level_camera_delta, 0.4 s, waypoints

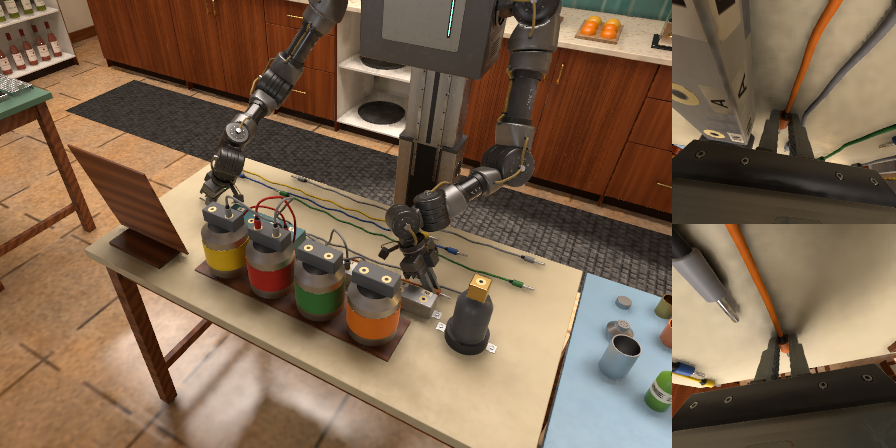R -393 920 1240, -44 86 26, -51 0 -86, 14. L 252 920 863, 43 87 -26, 52 0 85, 14. Base. Camera 935, 0 63 77, 100 0 0

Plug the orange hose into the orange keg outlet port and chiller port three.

R513440522482511509486 L510442523493491530486 B500500500
